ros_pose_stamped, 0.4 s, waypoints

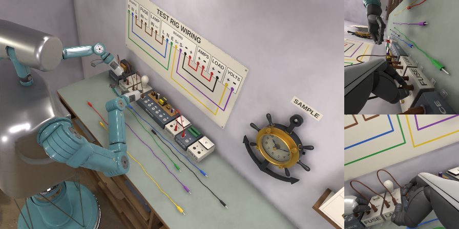R 556 74 128, 36 79 -50, 91 -42 -1, 13, tips 17 27 106, 18 67 107, 6 43 74. L 629 234 70, 53 -5 -85, 0 100 -6, 0, tips 13 -35 123, 17 -55 125, 6 -45 62. Base. Camera -82 -793 1136, 52 44 -73, 74 -65 13
right_pose: {position: {x: 0.5557, y: 0.0735, z: 0.1279}, orientation: {x: -0.731, y: -0.464, z: -0.421, w: 0.271}}
right_gripper: {position: 0.0128}
right_thumb: {thumb_x: 0.0170, thumb_y: 0.0272, thumb_z: 0.1064}
right_index: {index_x: 0.0175, index_y: 0.0666, index_z: 0.1075}
right_middle: {middle_x: 0.0064, middle_y: 0.0434, middle_z: 0.0740}
left_pose: {position: {x: 0.6289, y: 0.2344, z: 0.0696}, orientation: {x: -0.008, y: 0.961, z: -0.027, w: 0.277}}
left_gripper: {position: 0.0000}
left_thumb: {thumb_x: 0.0133, thumb_y: -0.0354, thumb_z: 0.1233}
left_index: {index_x: 0.0169, index_y: -0.0552, index_z: 0.1254}
left_middle: {middle_x: 0.0063, middle_y: -0.0449, middle_z: 0.0625}
base: {forward: 0.0000, left: 0.0000, turn_left: 0.000}

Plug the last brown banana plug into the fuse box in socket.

right_gripper: {position: 0.0129}
right_thumb: {thumb_x: 0.0171, thumb_y: 0.0267, thumb_z: 0.1064}
right_index: {index_x: 0.0169, index_y: 0.0665, index_z: 0.1073}
right_middle: {middle_x: 0.0064, middle_y: 0.0434, middle_z: 0.0742}
left_pose: {position: {x: 0.6292, y: 0.2342, z: 0.0724}, orientation: {x: -0.007, y: 0.961, z: -0.025, w: 0.276}}
left_thumb: {thumb_x: 0.0176, thumb_y: -0.0556, thumb_z: 0.1156}
left_index: {index_x: 0.0202, index_y: -0.0333, index_z: 0.1151}
left_middle: {middle_x: 0.0063, middle_y: -0.0449, middle_z: 0.0623}
base: {forward: -0.0001, left: 0.0000, turn_left: 0.000}
